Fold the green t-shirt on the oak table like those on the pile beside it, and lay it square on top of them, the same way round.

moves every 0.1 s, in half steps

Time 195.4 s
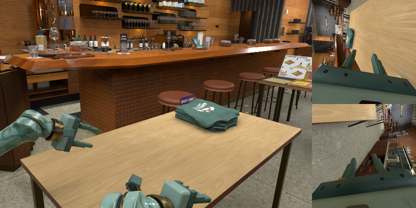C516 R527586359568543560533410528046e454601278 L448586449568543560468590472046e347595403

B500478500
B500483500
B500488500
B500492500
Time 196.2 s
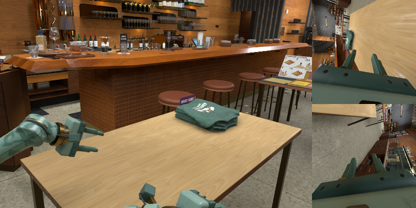C516 R533586353568543560532410528046e461601271 L453586443567543560469590471046e353595395

B500484518
B501480523
B501476528
B501472532
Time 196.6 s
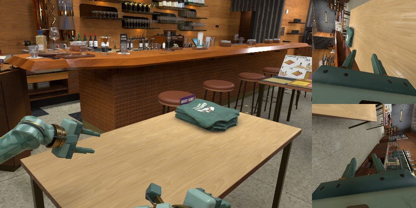C516 R536586356564543564530410530046e469601270 L450586440563543565470590469046e353595386

B501468537
B501464542
B501461546
B502457549
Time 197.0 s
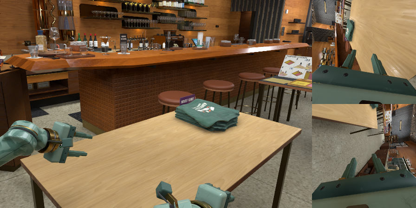C516 R540586362555543572527410533046e484601268 L445586435555543572474590466046e355595370

B502454553
B503451557
B503448560
B503446563
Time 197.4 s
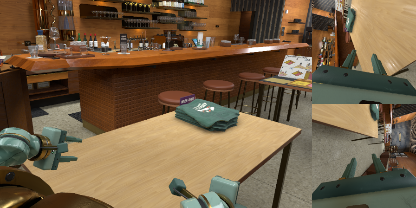C516 R544586371543543580521410537046e505601269 L438586427542543580480590462046e361595348

B503444565
B504442567
B504440569
B504439570
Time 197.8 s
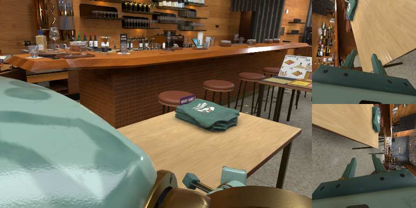C516 R548586382526543587513410541046e529601275 L433586417526543587488590459046e372595324

B504439571
B504438572
B504438573
B504438572
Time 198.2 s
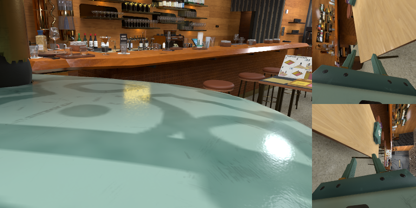C516 R549586395507543590504410543046e553601286 L429586404507543590497590457046e389595301

B504438572
B504438571
B504440570
B504441568
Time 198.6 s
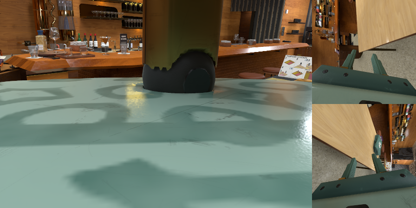C516 R547586408488543590495410542046e574601302 L428586391487543590506590458046e411595282

B503443567
B503445564
B503447561
B503449558
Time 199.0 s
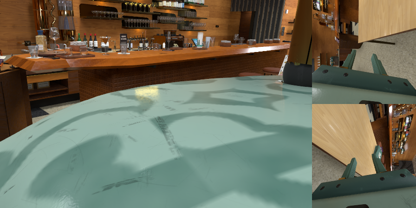C516 R543586419471543586487410541046e590601320 L429586380471543586514590460046e434595269

B502452556
B502455552
B502458548
B502462544
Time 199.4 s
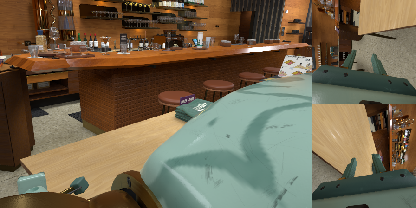C516 R539586426459543581481410538046e600601337 L432586372459543581520590462046e454595262

B501466540
B501469536
B501473531
B501477526
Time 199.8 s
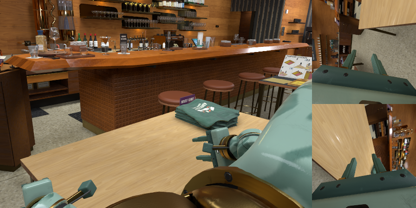C516 R534586432449543575477410536046e606601349 L435586365449543575524590465046e468595259

B500482521
B500486517
B500490512
hold
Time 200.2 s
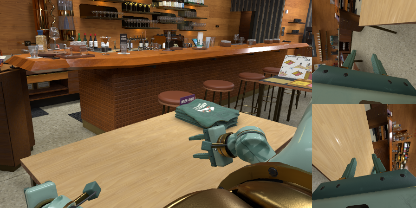C516 R532586435446543572475410534046e608601356 L436586362445543572526590466046e475595258

B500497501
B500493500
B500485500
B500477500
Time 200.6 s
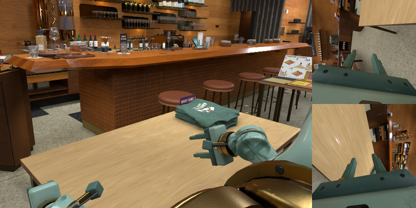C516 R534586436445543572474410534046e610601358 L438586363445543572526590466046e478595260

B500469500
B500462500
B500457500
B500452500
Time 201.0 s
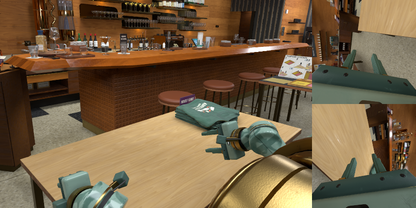C516 R546586446445543572475410534046e622601367 L451586373445543572526590466046e490595270

B500447500
B500444500
B500442500
B500442500
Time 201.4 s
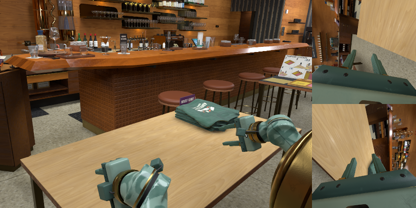C516 R565586461445543572475410534046e641601382 L469586388445543572526590466046e509595284

B500442501
B500444500
B500446500
B500450500
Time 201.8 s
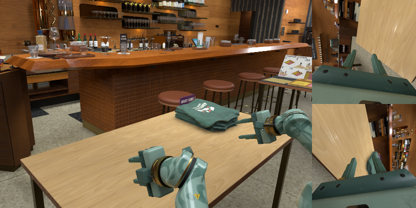C516 R584586475445543572475410534046e660601396 L489586403445543572526590466046e528595299

B500455500
B500460500
B500467500
B500474500
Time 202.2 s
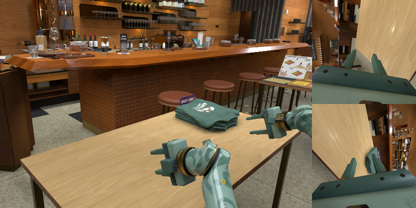C516 R598586486445543572475410534046e673601407 L502586413445543572526590466046e541595309

B500482500
B500490500
hold
hold
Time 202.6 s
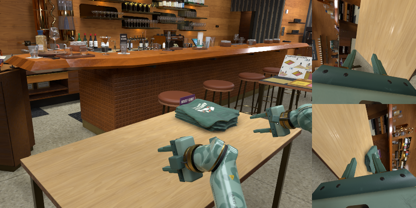C516 R602586489445543572475410534046e678601410 L506586416445543572526590466046e546595313

hold
hold
hold
B500499500
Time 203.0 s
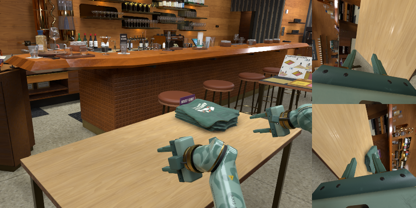C516 R601586489445543572475410534046e677601410 L506586416445543572526590466046e545595312

B502495500
B505489501
B508482502
B511475502
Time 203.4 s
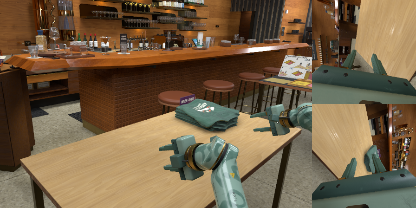C516 R603586493445543572474410534046e679601414 L508586420445543572526590466046e548595316

B513469503
B515463503
B518458504
B520453504
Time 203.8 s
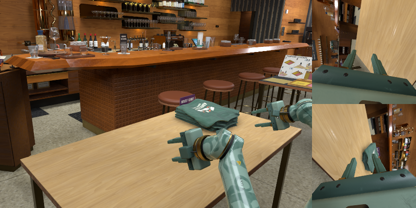C516 R610586507445543571474410534046e687601429 L515586433444543571527590467046e556595330

B522449504
B524445504
B526441505
B527438506
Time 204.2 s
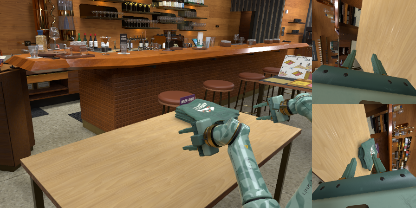C516 R620586529444543571474410534046e698601452 L526586454443543570527590467046e568595351

B528435506
B528433506
B529433506
B529432506
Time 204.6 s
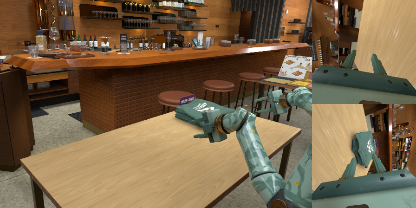C516 R632586556442543570473410533046e711601480 L540586479442543569528590467046e583595377

B529432505
B529433505
B529434506
B528436506
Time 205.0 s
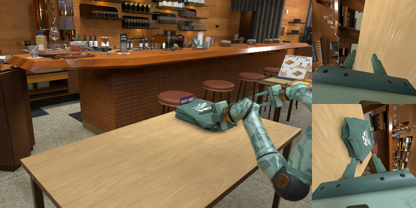C516 R643586583441543569473410533046e724601509 L552586505441543568528590468046e598595404

B526438505
B525442505
B523446505
B521450504
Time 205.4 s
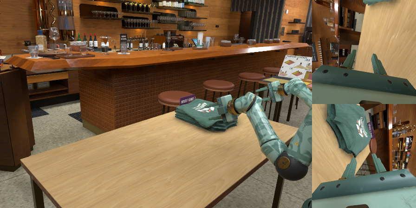C516 R653586607440543568472410532046e734601534 L563586528440543567529590468046e610595427

B520454504
B518459504
B515465503
B512471502
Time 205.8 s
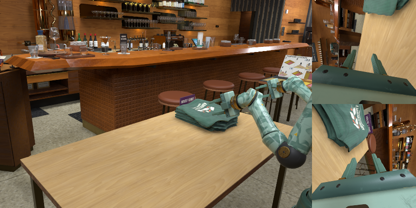C516 R659586625439543567472410532046e742601552 L570586544439543567529590468046e618595444

B510477502
B507483501
B504490501
hold
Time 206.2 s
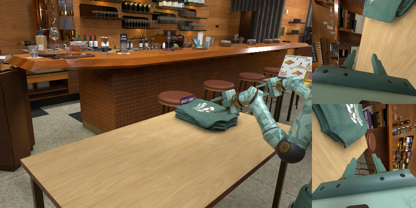C516 R662586632439543567472410532046e745601560 L574586551439543566529590469046e622595451

hold
hold
hold
hold
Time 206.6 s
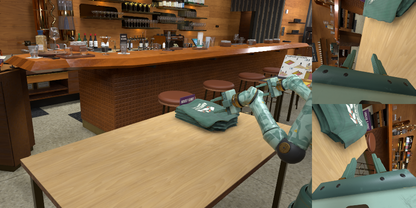C516 R662586632439543567472410532046e745601560 L574586550439543567529590469046e622595451

hold
hold
E503501
E518505
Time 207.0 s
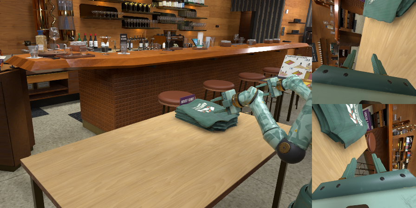C516 R662586632439543567472410532046e745601560 L574586550439543567529590469046e622595451

E545513
E579524
E610533
E634540
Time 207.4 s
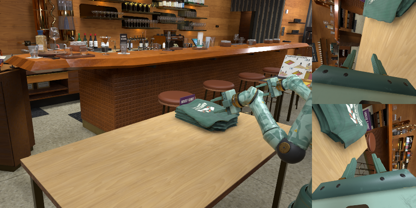C516 R662586632439543567472410532046e745601560 L574586550439543567529590469046e622595451

E647544
E648544
E636541
E613534
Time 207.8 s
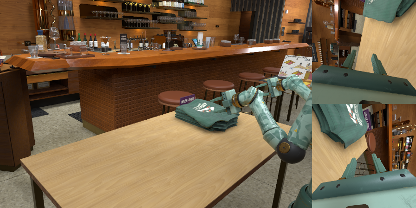C516 R662586632439543567472410532046e745601560 L574586550439543566529590469046e622595451

E580524
hold
hold
hold
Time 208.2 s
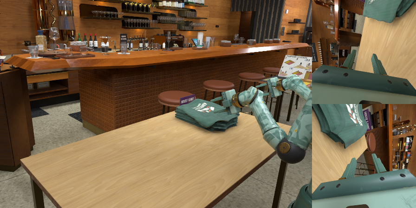C516 R662586632439543567472410532046e745601560 L574586550439543567529590469046e622595451

hold
hold
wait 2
R497506500499500502500 L505504507
R494512501499500504500 L513508513503498500500
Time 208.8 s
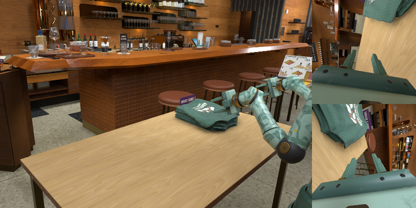C516 R662587632439543567472410532046e745601560 L574586551439543567529590469046e622595451

R494518501499502507500 L516512518506498499500
R494522501499502507500 L518514522507498498500
R490524503499502507500 L521518525507496498500
R489526504498502509500 L523520526507496498500
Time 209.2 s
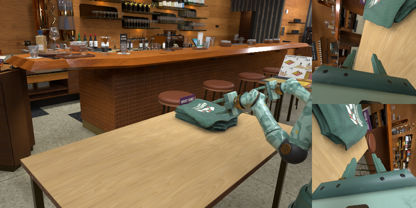C516 R660591632438540567477408533046e746602558 L578590555438540567531591474046e627597455

R489530504498502509500 L525524530507496498500
R489532504498500509500 L525526530507496498500
R489534504497500510500 L525530530508496499500
R489536507497502510500 L525532530510496497500
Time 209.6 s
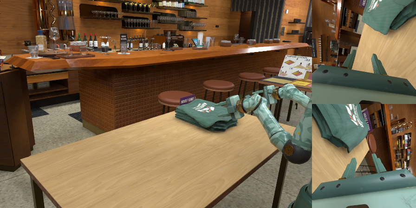C516 R657598633436537567484408535046e747602556 L582595562436538567533592480046e634600459

R488538506497502510500 L526534528510496497500
R489538507497502510500 L526534528510494497500
R488538508497504510500 L525536530511494496500
R490540510495504509500 L520536529509496495500
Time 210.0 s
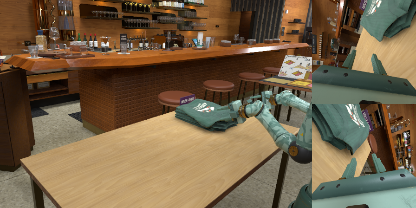C516 R655606635434533568492408537046e746602554 L588603568435534567536593488046e642602464

R488538508495502509500 L517538527509498495500
R488536508497502508500 L513540528509496495500
R490536510497504508500 L510540529508496496500
R491534508497504508500 L506538528508498496500
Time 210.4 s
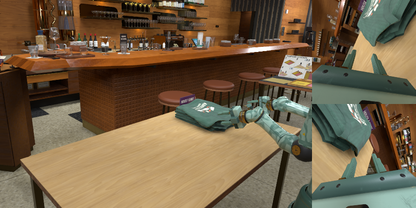C516 R652615637434531568498408540046e743602553 L590611575434532568539592495046e647602468

R491530508497502508500 L503534525508498496500
R491528508496502505500 L501532524508498496500
R492526507496502505500 L501530521507498495500
R493522505498502506500 L499528517505498497500
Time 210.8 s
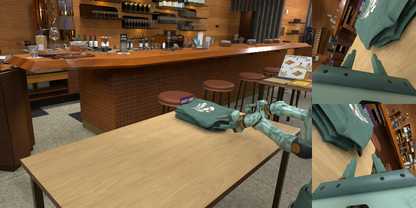C516 R650621639434530569503410543046e740602553 L591619580434530569542591501046e649602473

R495518503 L499524514505498497500
R496514505498500503500 L500520513504498498500
R498508503499500502500
hold
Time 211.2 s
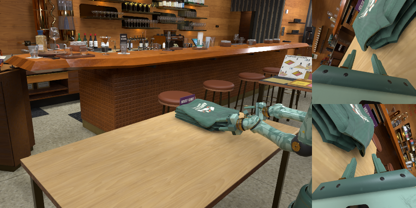C516 R649624640433529568506410544046e739602554 L590623583433529569543590504046e651602477

hold
hold
hold
R501500496 L501500496 B501499500
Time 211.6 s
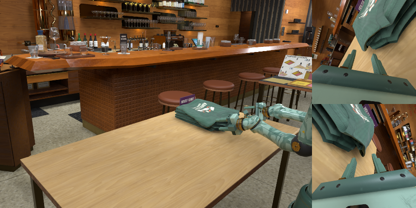C516 R649624640433529569505410543046e739602554 L590623583433529569543590504046e651602477

R502500488 L500500490 B504497501
R502500484 L501500486 B506494501
R502500481 L502500481 B508492501
R505498478500502500500 L503500477 B510492501
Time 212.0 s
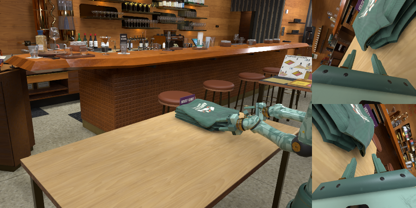C516 R650624640433529569505410543046e739603554 L591623583433529568543590504046e651602477

R506498474 L503498474501502498500 B510491502
R503498474 L499500476 B510491502
R503500477 L503500480 B509492502
R502500481 L504498483 B508493501
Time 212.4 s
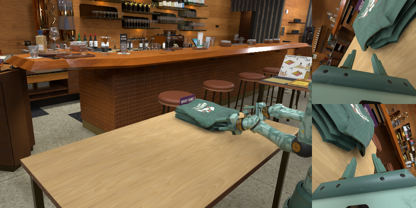C516 R649624640434529569505410543046e739603554 L590623583434529569544590504046e651603477

R500500484 L501500486 B506495501
R500498490
L500498497
R501498498
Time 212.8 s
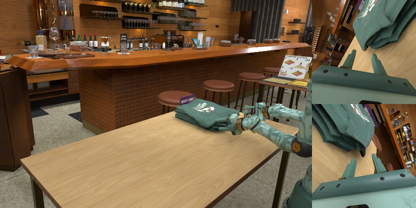C516 R649624639433529569505410543046e739603554 L590623582434529569544590504046e651603477

hold
hold
L500500500
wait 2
R499500502499500502500
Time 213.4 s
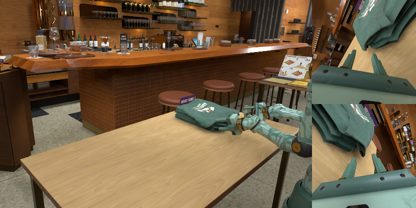C516 R649624640433529569505410543046e739603554 L590623582434529569544590504046e651603477

R496500505496502505500
R495500509495502506500
R494500511493502505500
R494500511493502505500
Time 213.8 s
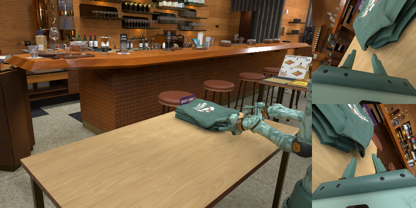C516 R648625641433529568509412546046e738603555 L590623582434529569544590504046e651603477

R494500508495504506500
R494500508495504506500
R494500508493502505500
R492500509493502505500
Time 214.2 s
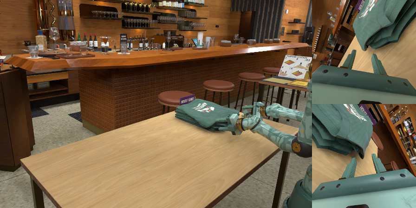C516 R647625643433529569514414550046e735602556 L590623582434529569544590504046e651603477

R492500509495502506500
R492498509495502506500
R494498508495502506500
R494500508
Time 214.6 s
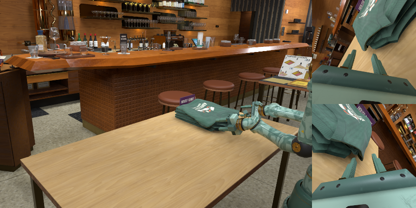C516 R645625645433529569518417553046e734602558 L590623582434529569544590504046e651603477

R494500508499502502500
R492498509
R491498508
R494498508499500502500
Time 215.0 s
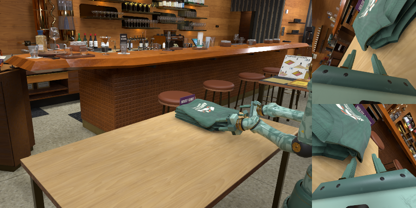C516 R643625647434529569519418553046e731602559 L590623582434529569544590504046e651603477

R494500508
R491498508
R491498508499500502500
R492500506
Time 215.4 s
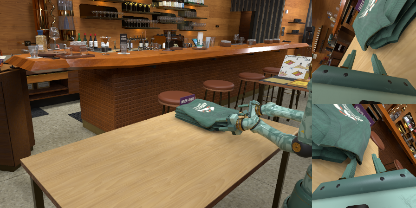C516 R642625649433529569520418554046e730602561 L590623582434529569544590504046e651603477

R492500506
R493498505
hold
R500500500
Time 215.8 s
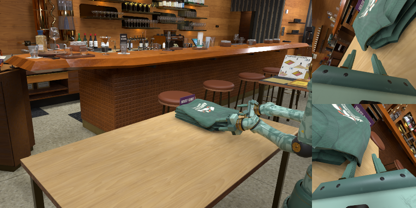C516 R640625650433529569520418554046e728601563 L590623582434529569544590504046e651603477

hold
hold
R499494502501500498500
R497490503503500497500
R496484502505498494500
